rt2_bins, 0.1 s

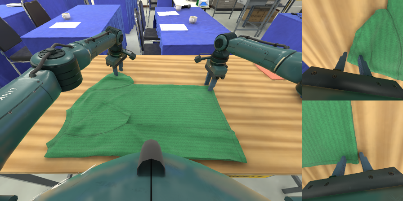R 573 -290 820, -9 -1 -100, 100 1 -9, 40. L 691 185 825, 19 14 -97, -88 46 -10, 34. Base. Head 0 48. Camera 108 0 1225, 67 0 -74, 0 -100 0

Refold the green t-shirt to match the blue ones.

0 128 128 128 128 128 128 161 128 128 128 128 128 128 176 128 128 128 128 128
